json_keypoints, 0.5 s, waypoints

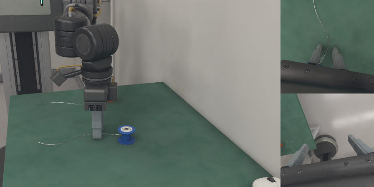R 605 -188 1033, 0 0 -100, 0 -100 0, 110. L 725 155 774, 0 0 -100, -96 28 0, 30. Camera 1390 23 1138, -87 31 -37, 32 95 3
{"right": {"points": [605.1, -187.8, 1153.0, 605.1, -122.8, 1033.0, 605.1, -252.8, 1033.0]}, "left": {"points": [724.5, 155.2, 893.7, 700.8, 162.0, 773.7, 748.4, 148.0, 773.7]}}

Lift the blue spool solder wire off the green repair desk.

{"right": {"points": [604.6, -187.7, 1153.4, 604.6, -122.7, 1033.4, 604.6, -252.7, 1033.4]}, "left": {"points": [724.2, 154.8, 891.8, 700.7, 161.5, 771.7, 748.3, 147.5, 771.9]}}
